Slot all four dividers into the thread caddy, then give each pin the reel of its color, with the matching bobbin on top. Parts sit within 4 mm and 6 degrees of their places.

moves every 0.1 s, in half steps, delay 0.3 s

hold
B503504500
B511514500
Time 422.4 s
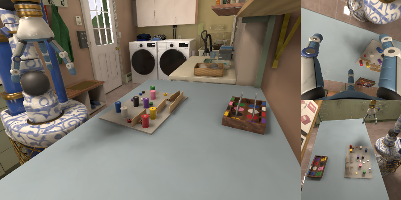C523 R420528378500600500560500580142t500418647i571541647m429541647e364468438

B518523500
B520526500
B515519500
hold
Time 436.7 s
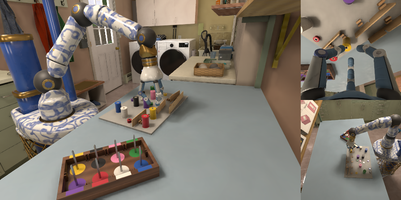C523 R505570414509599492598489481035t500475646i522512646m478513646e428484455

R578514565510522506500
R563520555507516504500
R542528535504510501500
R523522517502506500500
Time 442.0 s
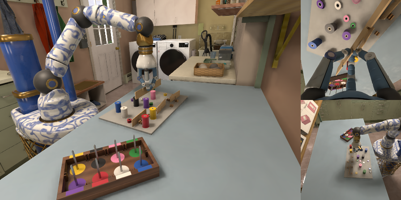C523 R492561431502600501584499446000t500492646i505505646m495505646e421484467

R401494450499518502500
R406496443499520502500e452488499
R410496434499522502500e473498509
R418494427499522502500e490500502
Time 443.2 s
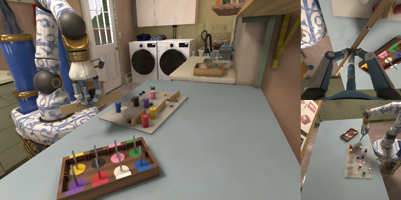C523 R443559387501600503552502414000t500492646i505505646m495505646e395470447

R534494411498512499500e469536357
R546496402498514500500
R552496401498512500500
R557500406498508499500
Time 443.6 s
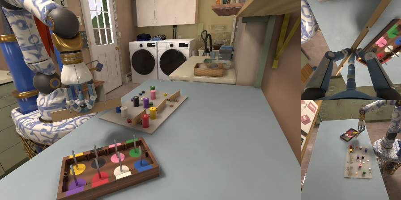C523 R445558371501600502543502410000t500492646i505505646m495505646e381470415

R559508413
R551522430
R536540452e529542452
R520548474
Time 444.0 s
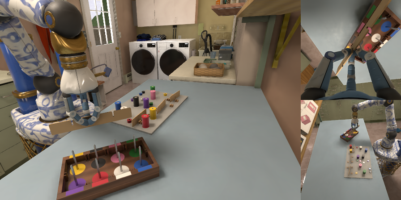C523 R456558350500600503535502406000t500492646i505505646m495505646e386481390

R508550490
R502538500
hold
R500502500
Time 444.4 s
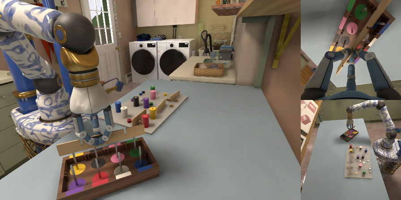C523 R464566339500600502534502406000t500492646i505505646m495505646e393491379

hold
hold
R499508496
R499518494
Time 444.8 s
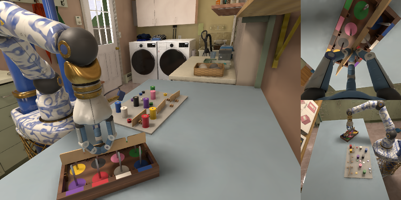C523 R464571339501600501534501406000t500492646i505505646m495505646e394492378

R499522494502500500500
R499522494
R501522496500502498500
R502522500
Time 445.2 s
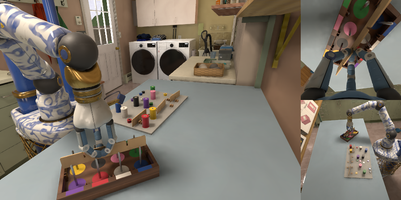C523 R464574338501600502534501406000t500492646i505505646m495505646e394492377

R500518500500500500500
R498514500
R500516500
R500518500
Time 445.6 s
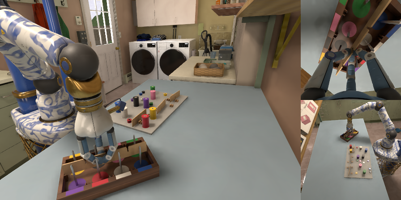C523 R464579338501600502534501406000t500492646i505505646m495505646e394494375

R500516500
R500512500
hold
R500506500
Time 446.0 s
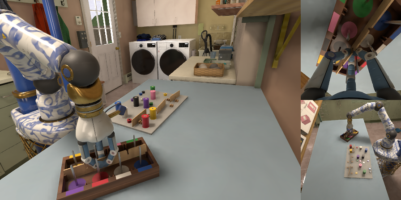C523 R464582338501600502534502406000t500492646i505505646m495505646e395495375

hold
hold
R500502500t500514492i484490488m516490488
R500500500t500499500i499500500m501500500
Ri501500500m499500500
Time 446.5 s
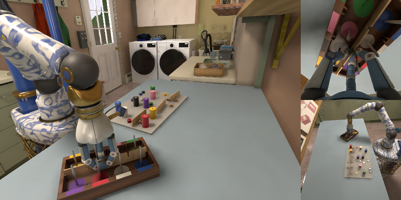C523 R464583338502600502534501406000t500492646i505505646m495505646e394495374

Rt500498500i501500500m499500500
Rt500499499i502500499m499500499
Rt500498499i502501499m498500499
Rt500495499i506502499m496501499
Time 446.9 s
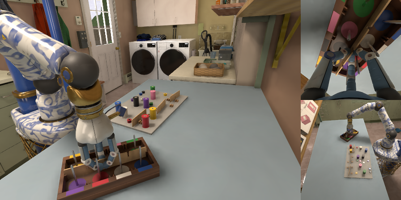C523 R464583338502600502534501406003t500490647i506506647m493506647e394495374

R502496500t500494500i508502500m495501500
R502476500t500493501i509502500m494501500e498500500
R501454504i509502501m495500501
R506432517500498502500i508501501m496499501
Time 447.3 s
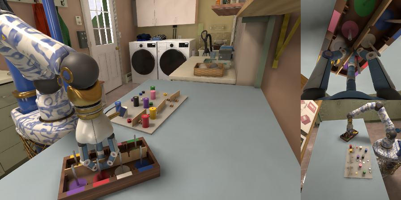C523 R464583338502600502534501406007t500488645i507507646m491508646e394495374

R519422535500494502500t500500499i501500500m500499500
R531434560500488500500t500506498i492496497m507496497
R541456583500484500500t500502500i498500500m502500500e514476532
R548478595500480500500t500502500i497499499m504498499e519482526
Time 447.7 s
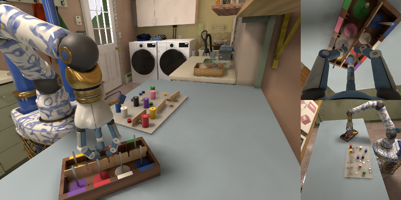C523 R465572340501600502535501406020t500482647i517509646m485508647e394492377

R551494599500476500500t500506497i492496496m509495495e526488522
R551504601500474500500t500501500i499500500m501500500e529492520
R551508601500474500500t500503499i495497498m504498498e532498515
R551510599500472500500t500496502i504502503m493504503
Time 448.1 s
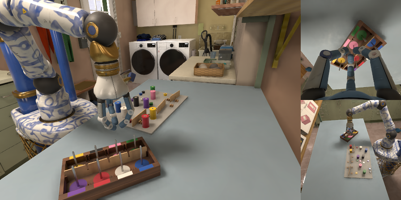C523 R473564355501600501544501410012t500485646i513507645m489506646e397487384

R551512599500472500500t500497502
R551512599500472500500
R551510599502472500500e548512511
R551510599502472500500e552516510
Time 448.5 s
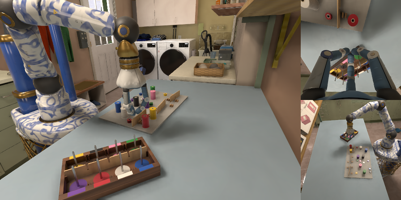C523 R484565377501600501562500421005t500488645i509505644m492504644e404486388

R551510599500472500500e555518515
R551512599500474500500e559520523
R551516599500476500500e562524526
R548520593500480498500e560526526
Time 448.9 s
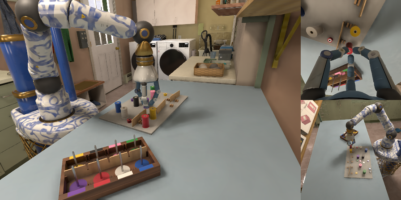C523 R496568402500600501578501438013t500485647i512507646m487507646e414488392

R546526588501482498500
R535532566501488498500
R521532542500492500500
R509520520
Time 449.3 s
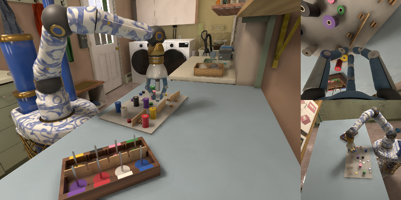C523 R506572423499600500588500452014t500485647i512507646m487507646e428493397

hold
hold
hold
R503508495501500498500t500497500i503502500m498502500
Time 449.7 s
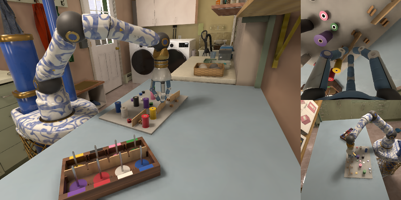C523 R510577431499600500590501457014t500485647i512507646m487507646e436498401

R506520492t500495500i505503500m496503500
R504526493
R501524498
R500514500
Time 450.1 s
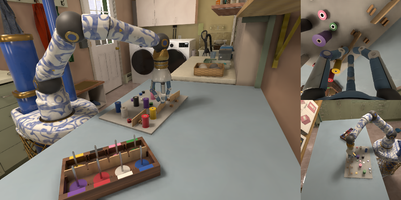C523 R511579430500600501590500456016t500484647i513508646m486508646e436498401

hold
R500500500
hold
Rt500503500i498499500m501499500
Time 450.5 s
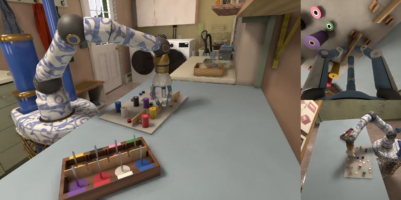C523 R511583430500600501590500457024t500480647i517510646m483510646e437499400

R498500500500502500500t500505500i496498500m503498500
R494502501t500505500
Rt500505500i496498500m503498500
R498500500t500505500i496498500m503498500
R500500500499500502500t500505500i496498500m503498500
Rt500505500i496498500m504498500
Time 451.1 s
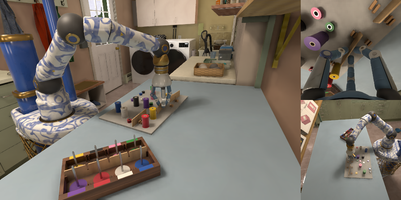C523 R511583430500600501590500456017t500485647i514508646m485509646e437499400

R500500500500500500500t500505500i496497500m504498500
Rt500501500i498498500m504498500
Rt500500499i500499500m504497500
Ri501500499m504496500
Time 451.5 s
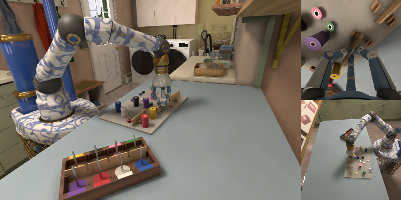C523 R511583430499600500590501456008t500490647i510506647m489507646e437499401

Rm505496499
Ri499499499m503497499
Rt500511494i486492492m512493492
Rt500521488i475485483m522487483
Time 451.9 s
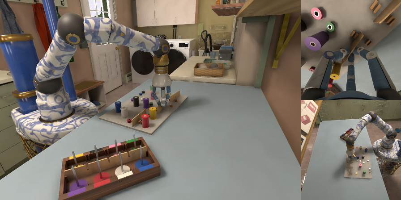C523 R511583430500600500590500456006t500489647i510506647m492506647e437499400

R500496500t500527482i470482474m529483473
R500478500m528483474
R500458498t500524484i473483476m528483474
R495438489500498500500e481484498
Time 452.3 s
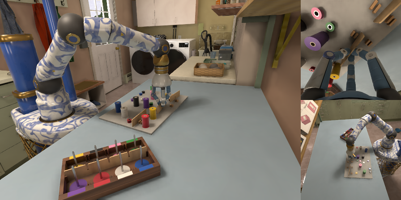C523 R511583430500600500590500456000t500491646i506504645m495504646e437499401

R489424474500494500500e473480492
R481430447500488500500e465478484
R474444426498484500500e456480474
R468462413499478502500
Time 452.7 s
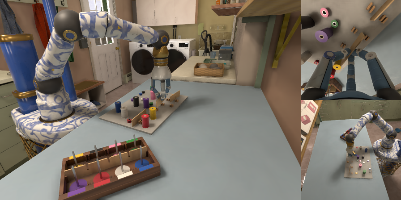C523 R510573429500600500590500457000t500492646i505505645m495504646e435497401

R467478407500474502500
R466490403500470502500
R466496401498468500500
R466498401498468500500e461510458
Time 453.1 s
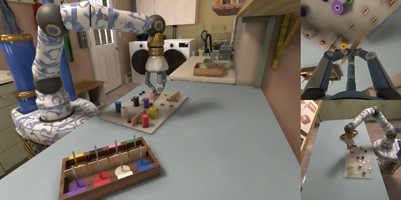C523 R505562412500600500595500470000t500492646i505505645m495504646e426493396

R466498401499466502500e464516455
R466500403499466502500
R466500405499466502500
R466498401500466500500
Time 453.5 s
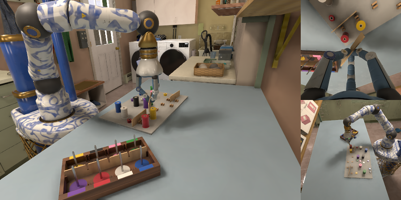C523 R498561393500600500600500490000t500492646i505505645m495504646e416493387

R466498401500468500500
R466500403498472500500e478524468
R468504405498472500500e482528467
R469518409498476500500e484530469
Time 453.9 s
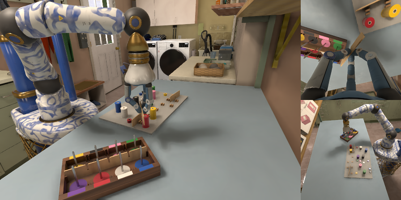C523 R490561369500600501598500518000t500492646i505505645m495504646e409496379

R473534422498482500500
R482544451498490500500
R492542477498496500500
R499526494
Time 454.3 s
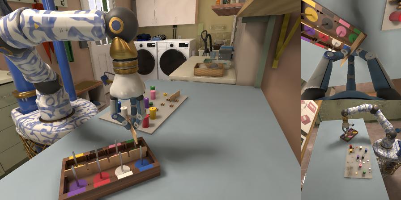C523 R483564349500600500593500537000t500492646i505505645m495504646e405502372

hold
R498500500500500500500
hold
R500500500
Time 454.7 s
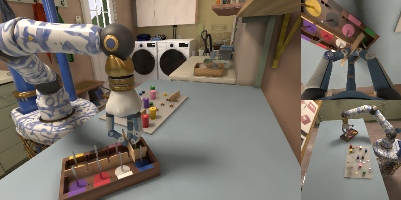C523 R482571344499600499592501540000t500492646i505505645m495504646e404506368

R499506502
R497512505
R499518502
R500520500
R500518500
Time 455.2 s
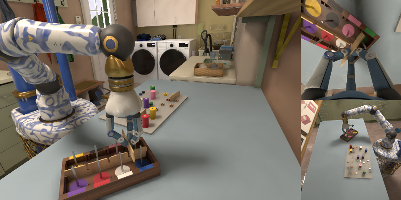C523 R481571344499600499592501540000t500492646i505505645m495504646e403506368

R498514500
R500516500
R500520500
hold
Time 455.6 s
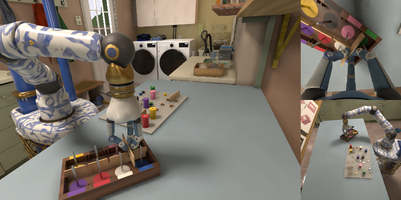C523 R481575345499600499592501540000t500492646i505505645m495504646e403507368

R500508500
R500508500500500500500
hold
hold
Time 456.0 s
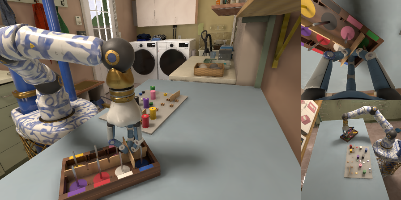C523 R481578345499600499592501540000t500492645i505505645m495504646e403507367

R500504500t500518489i479486483m522486482
R500500500t500506497i492495495m508495495
Rt500499500i501500500m499500500
Rt500499500i501501500m499501500
R498500499t500498500i501501500m499501500e497506495
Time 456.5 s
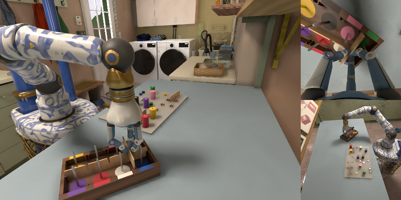C523 R481578345500600499592501540000t500492645i505505645m495504646e403507367

R498498499t500498500i502501500m498501500
R498488499t500494500i505502500m493503500
R496478499t500490500i508503501m489505500
R496472499t500493500i508503501
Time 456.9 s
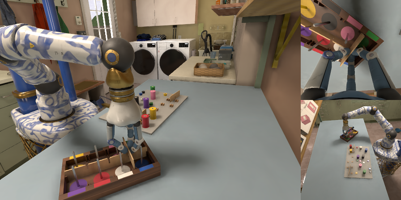C523 R481577345499600499592501540003t500490646i507506645m493506646e402507367

R493474498i506502501m494503500
R493486498502504500500
R491496498504508499500
R494506499502506500500i501500500m500499500
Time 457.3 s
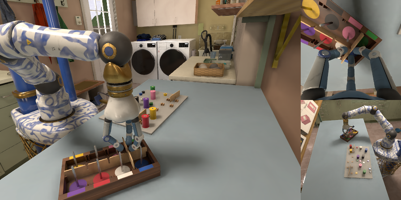C523 R480574344500600499592501540017t500482646i512508646m487509646e402506368

R498516500
R500522500
R500526500m500500501
R500526500
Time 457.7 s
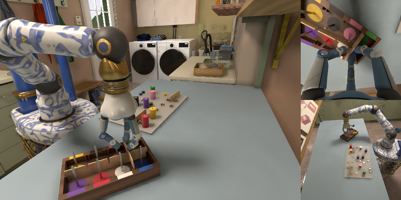C523 R479572344500600501593500536024t500480646i517510646m483511646e400505368

R500522500
R498514500
Rt500499501m499501501
Ri501501501m499501501
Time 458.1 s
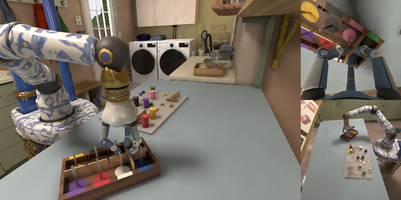C523 R479577344500600500593500536023t500480646i517510646m484509646e400507367

R500512500
R500508500i502500501
R500490502m498501502
R504466509500502500500t500498502i502500502e501492506
R517446535500506500500t500499501i500500501m500500501
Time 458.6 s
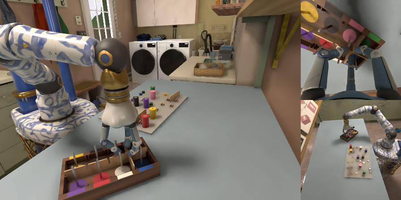C523 R479577344500600500593500536022t500481646i516510646m483510646e400507367

R527446561500512500500t500500499i499500500m501499499
R538460581500516500500t500501499
R543478590500518500500
R544492596502522500500e535484526
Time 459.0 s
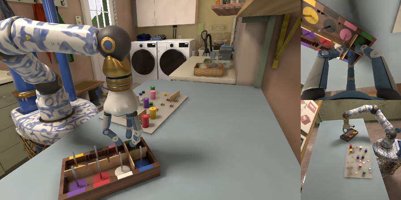C523 R481570349500600500594500533026t500479648i518510647m482511648e401504369

R545500598502524500500e539490523
R544504596500524500500e542490527
R544506596500526500500e545492532
R544508596502528500500e545494534
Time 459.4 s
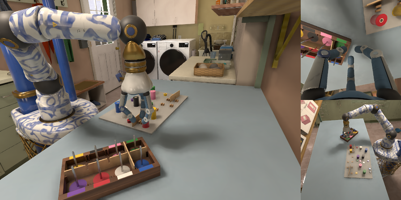C523 R489566366500600500598500521024t500480647i517510647m483510647e407499376

R544506594502528500500e548496536
R544504594502528500500e548498538
R544506596500530500500e551502541
R544506594500528500500e552506543
